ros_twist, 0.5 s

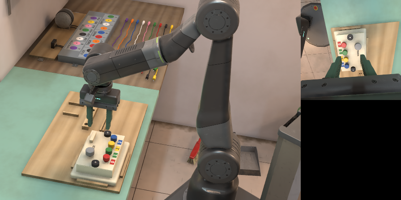R 410 132 204, 0 0 -100, 87 50 0, 45. Base. Camera -423 990 1107, 50 -66 -56, -76 -64 8

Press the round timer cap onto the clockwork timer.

finished: true
